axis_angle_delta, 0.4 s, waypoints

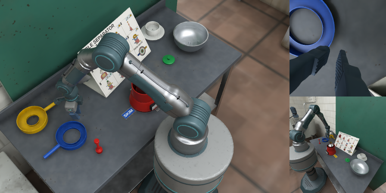R 590 78 80, 0 -2 -100, 45 -89 2, 18. Base. Camera -122 645 1442, 28 -49 -82, -87 -49 0

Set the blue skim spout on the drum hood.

position: 1.9 2.5 -2.0; rotation: 0.30 -0.05 0.95 2.1
base: 0.0 0.0 0.0
